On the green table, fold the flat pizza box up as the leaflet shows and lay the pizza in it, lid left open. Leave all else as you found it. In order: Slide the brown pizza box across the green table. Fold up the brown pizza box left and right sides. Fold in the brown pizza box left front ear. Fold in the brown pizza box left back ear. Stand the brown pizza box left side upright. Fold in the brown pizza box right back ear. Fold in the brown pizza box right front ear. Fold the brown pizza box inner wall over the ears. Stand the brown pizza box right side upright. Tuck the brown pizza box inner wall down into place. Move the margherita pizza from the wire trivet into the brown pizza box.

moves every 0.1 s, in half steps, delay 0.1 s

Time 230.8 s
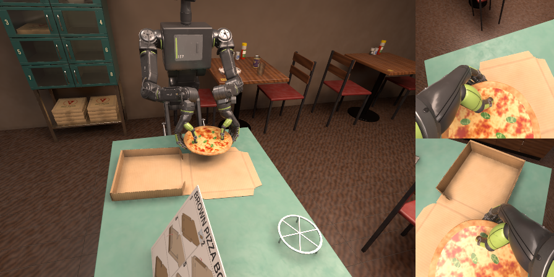C536 R484662470552580469414546477035t516522624i521576625m504570625r488567622l472571609e429631543 L528662482471580447414454477035t516477624i521424626m504431625r488433622l472428609e543632572

B502431531
B502432531
B501433530
B501435530
B502438529
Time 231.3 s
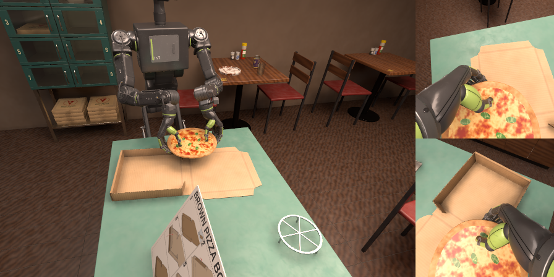C536 R467662462555580475418546467035t516522624i521576625m504570625r488567622l472571609e404631528 L509662479478580444417454467035t516477624i521424626m504431625r488433622l472428609e513632570

B501440527
B501442526
B501446525
B501449523
B500453521
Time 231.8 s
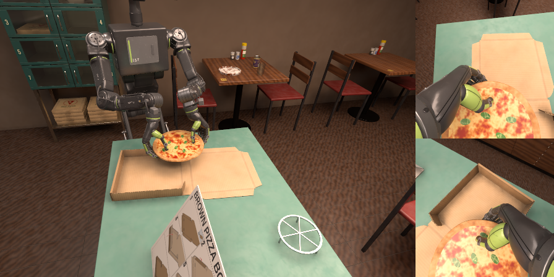C536 R453662454557580481422546459035t516522624i521576625m504570625r488567622l472571609e384631512 L494662474483580442421454459035t516477624i521424626m504431625r488433622l472428609e488632565

B500457519
B500462517
B501467516
B501471514
B500475511
